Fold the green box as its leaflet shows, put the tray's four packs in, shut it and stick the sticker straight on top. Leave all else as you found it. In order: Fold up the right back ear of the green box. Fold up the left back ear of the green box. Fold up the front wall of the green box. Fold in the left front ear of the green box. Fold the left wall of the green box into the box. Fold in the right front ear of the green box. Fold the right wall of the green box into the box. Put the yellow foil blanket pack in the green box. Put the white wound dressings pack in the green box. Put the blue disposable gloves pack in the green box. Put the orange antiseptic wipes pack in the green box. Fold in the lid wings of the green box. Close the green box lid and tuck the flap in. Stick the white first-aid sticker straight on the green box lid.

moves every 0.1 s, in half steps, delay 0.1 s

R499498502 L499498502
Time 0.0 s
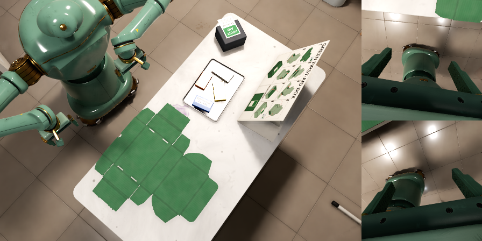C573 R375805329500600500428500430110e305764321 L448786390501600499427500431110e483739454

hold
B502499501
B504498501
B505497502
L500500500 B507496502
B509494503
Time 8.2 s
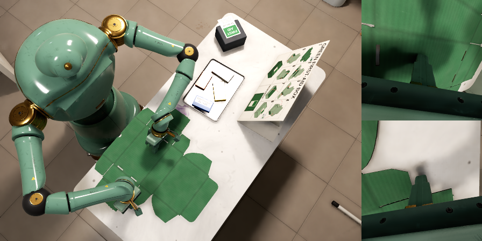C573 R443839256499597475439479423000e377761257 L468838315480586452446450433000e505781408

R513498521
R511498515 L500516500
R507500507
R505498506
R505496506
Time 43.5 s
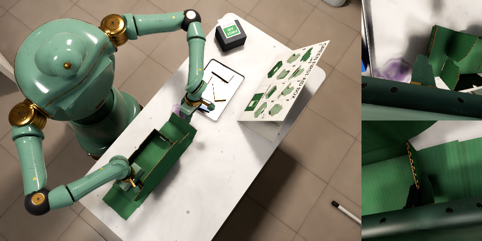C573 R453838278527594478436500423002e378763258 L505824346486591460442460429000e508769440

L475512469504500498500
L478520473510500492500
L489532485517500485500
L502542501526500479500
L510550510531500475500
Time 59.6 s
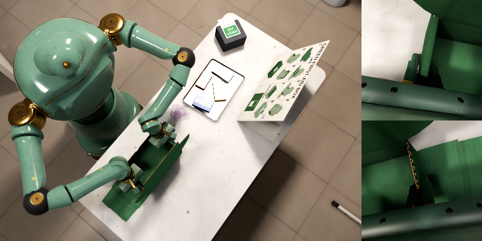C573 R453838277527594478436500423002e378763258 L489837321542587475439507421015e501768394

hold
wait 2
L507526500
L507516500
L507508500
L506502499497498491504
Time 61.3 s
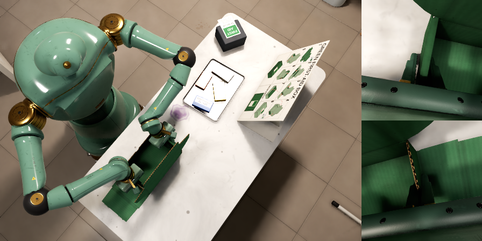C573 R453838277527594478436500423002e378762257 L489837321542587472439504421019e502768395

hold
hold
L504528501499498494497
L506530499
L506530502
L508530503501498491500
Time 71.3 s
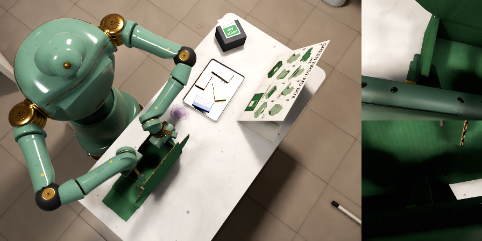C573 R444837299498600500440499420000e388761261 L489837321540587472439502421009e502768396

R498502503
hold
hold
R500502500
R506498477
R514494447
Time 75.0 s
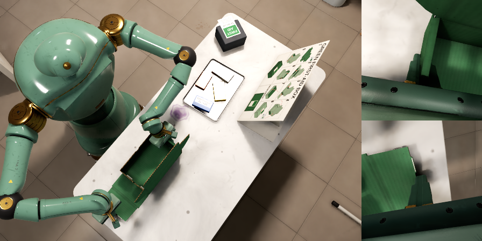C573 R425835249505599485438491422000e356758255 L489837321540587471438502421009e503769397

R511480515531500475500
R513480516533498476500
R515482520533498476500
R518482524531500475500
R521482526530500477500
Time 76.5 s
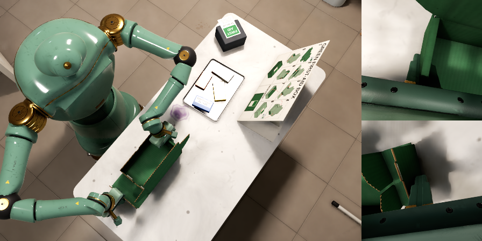C573 R435832261523597508439521423000e352761255 L489837321540587471438502421009e503769396

R496538492469500525500
R503524499470500523500
R510510510480500515500
R514504515490500508500
R513506513
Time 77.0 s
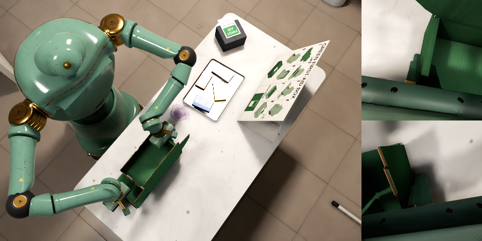C573 R435839261506599485438491422000e366758255 L489837321540587471438502421009e503769396

hold
hold
R507500505
R507494505504498498500
R508486506510498490500
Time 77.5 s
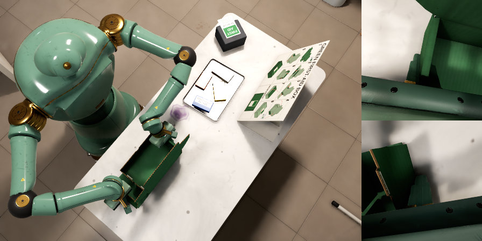C573 R435839262505599484438490422000e368757256 L489837321540587471438502421009e503769397

R509478508517500482500
R509476511522500474500
R513474513525500471500
R516470518526502472500
R519464522526502472515
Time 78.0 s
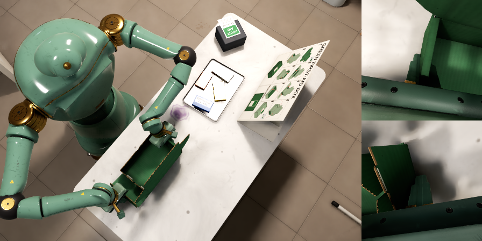C573 R437832263524597500439515422000e357759254 L489837321540587471439502421009e503769397

R519462522521502473500
R519466525519500476518
R516468518514502483500
R514468515512502486508
R516470518506502487500
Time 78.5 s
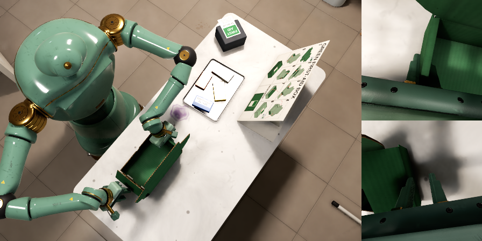C573 R441823269542589515443539428036e347762255 L489837321540587471439502421009e503769397

R519476522502504487504
R524484529499506487500
R526494532496506488503
R528506534492506490500
R527514531490504493500e533496498
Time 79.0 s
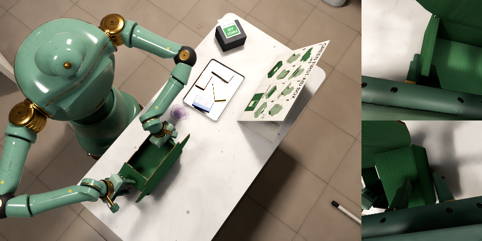C573 R446818276553584512445545430043e347762255 L489837321540587471439502421009e503769397

R524518521487504498500
R521518512482504502500
R522520507481502504500
R521522505481502504503
R516522501481502506500
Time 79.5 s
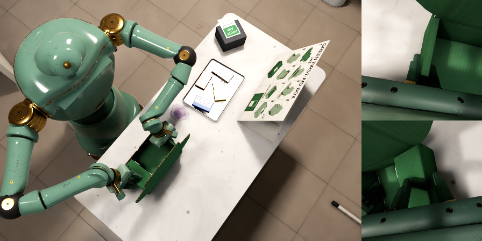C573 R452822280554584497442534426045e357761254 L489837321540587471439502421009e502768397

R511524498480502508500
R509524497480502508500
R508526496478502507487
R507530490473502508500
R503534485469500510477
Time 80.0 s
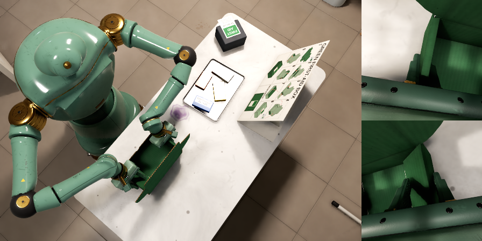C573 R454827279548585479439515422034e368760256 L489837321540587472439502421009e502768397

R504538483475500512500 L506522499
R502542482485500511490
R498538484492500509500
R501536488495500507500
R500532493497500505500
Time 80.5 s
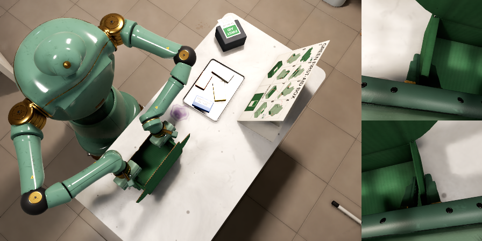C573 R454834276541584464439496421015e377759258 L489837321540587472439502421009e502769397

R499526494498502503500
R501522496
hold
R501520496
hold
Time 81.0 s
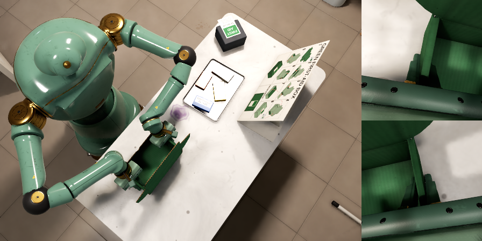C573 R454835276540584464439495421014e378760258 L489837321540587472439502421009e502769396

hold
hold
R501524496
R501528496
R501530496
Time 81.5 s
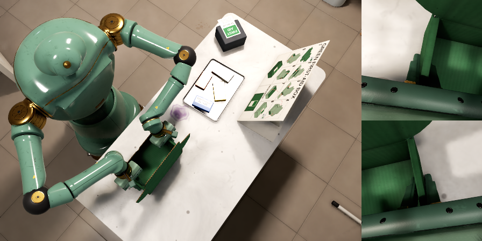C573 R454836276539585464439495421015e379760258 L489837321540587472439502421009e502769396

R502528494497500498492
R502526494497500498492
R502526497497500498494
R503526495494500498495
R503526495493500500495
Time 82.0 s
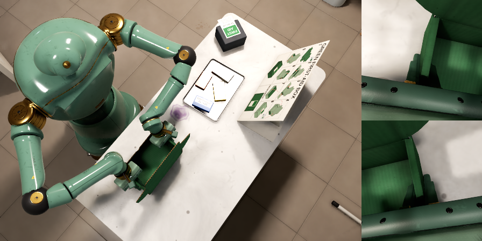C573 R454836276540585466439497421010e378760258 L489837321540587472439502421009e502769397

R503526495493502500495
hold
hold
R502526494
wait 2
R502530494491502503509
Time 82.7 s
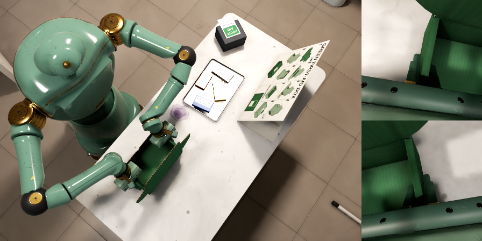C573 R454836276541585467439498421009e377761257 L489837321540587472439502421009e502769397

R502534494
R502536494489502502509
R503534495493502500509
hold
R503532495491502499509
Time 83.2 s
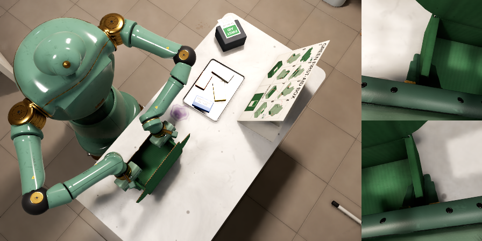C573 R454837276540585466440497420011e377761258 L489837321540587472439502421009e502769397

hold
hold
hold
L506528499503500488509
L506532499
L506536499504500491509
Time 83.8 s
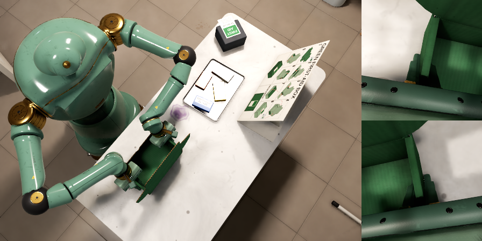C573 R453837276539586466440496420011e378761258 L489837321540587472439503421009e502769396

L506536499501498491509
L506538499
L506536499501498491509
hold
L506536499
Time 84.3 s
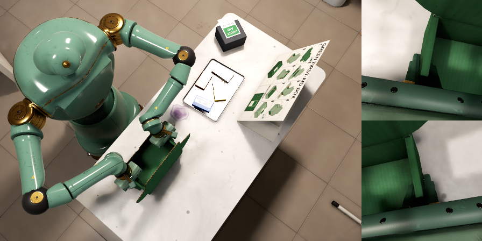C573 R453837276539586466440496420011e378761258 L489837321541587473439504421011e502769396

hold
hold
R505532493491504496490 L506536499501498491519
hold
hold
L502536497497498493500
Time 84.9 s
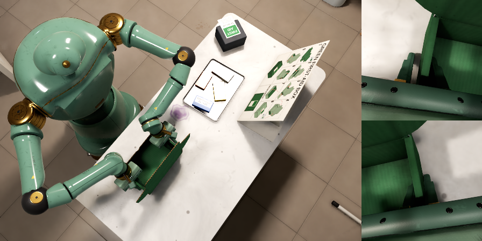C573 R454837276539586467439498421009e377761258 L489837322542587474439506421029e502768395

L501526498499498497500
L498504499502498504500
L493470503505498511500
L491426503509496518500
R503528492488502499521 L498404518513502523540
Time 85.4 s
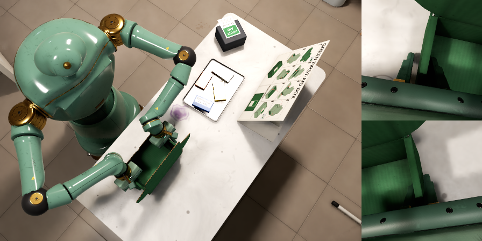C573 R454837276540586467439498421009e377761257 L488834322537590476439504421030e502766396

R503520492 L515404542516510526540
R505516493 L541430567514518522536
L564462587508528513500
R502506497496502499500 L579488600506534509500
R500488500503502507500 L586498605505536506500
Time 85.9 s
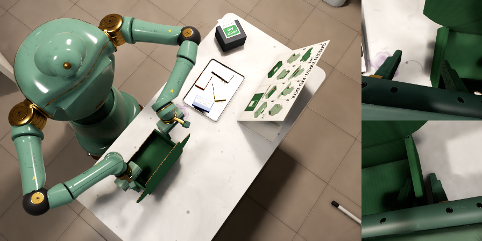C573 R454836276539585466439496421030e378760258 L495814336518597484429501430074e507756414

R495456504510502514500 L585498606505536503500
R488418511520502521500 L584498608505536503500
R480406511530508523515 L582502607503534502500
R474414502539520521500 L585512606503534499500
R468436493543536515500 L584516603503534499500
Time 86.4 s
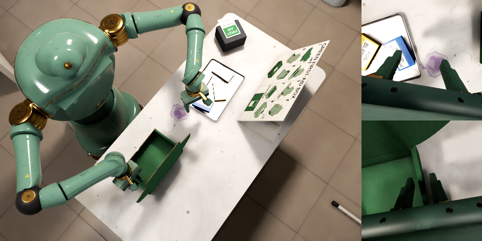C573 R451822278525594478438498422035e375751258 L518814364509598483410501457074e507762446

R465460484546552507500 L583514602501534498500
R464476475545564504500 L583516605501534498500
R463482472542566502500 L583516602501534498500
R463482472542566502500 L564512580500526500500
R463482472543566500500 L532506541501514498500
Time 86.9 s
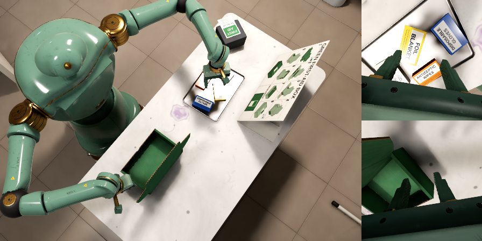C573 R442811273516598509409518462045e362752256 L540817392504598482401501487074e500766464

R466482472543564500500
R465484469542564502500
R470482470542564502500
R474480470542566502500
R491476460542554499500
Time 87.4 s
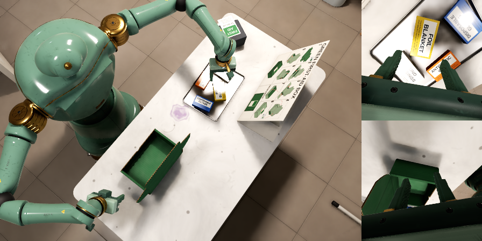C573 R433805265528590534406518529045e346758255 L544818397503598482400502494074e499767465

R518470445544538496500e508504498
R547466435543522493500
R569466431537508492500
R571470439528500490500
R544482467517498492500
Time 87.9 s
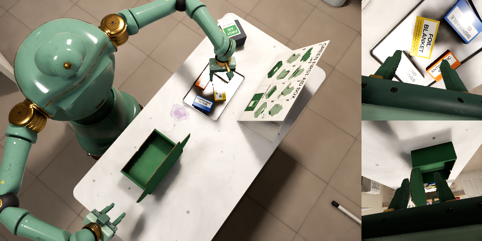C573 R440797250544571556420501561045e353760255 L544818397503598482400502494074e499767465

R514494490
R500500500498500499500
hold
hold
hold
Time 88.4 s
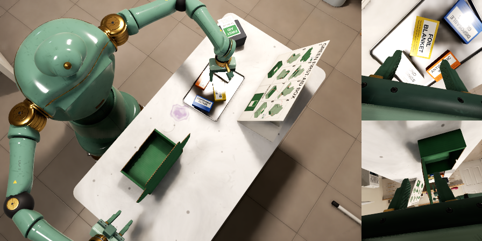C573 R446794246546565561420500560045e362760255 L544818397503598482400502494074e499767465

hold
R498498503 L499500502
R498498503 L498500503
hold
hold
hold
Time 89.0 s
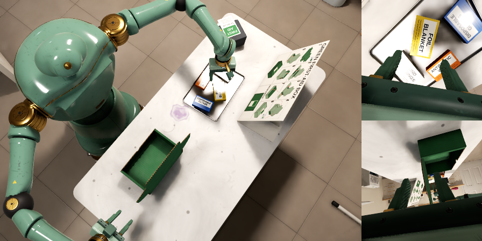C573 R446794246546565561420500560045e362760255 L544818397503598482400502494074e499767465

L501536477501500503500
L502570455501500506500
R500500500 L501576462
L501560481
L499540494
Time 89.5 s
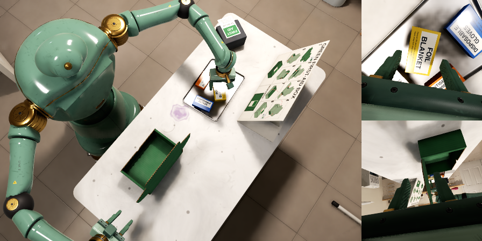C573 R446794246545565561420500560045e362760255 L544831390500599483400499494074e502771459

L499528497500500500460
L499514497500500500460
L500504500500500500460
L499502502500500500490
L499498502500500500490
L500482500500500500490
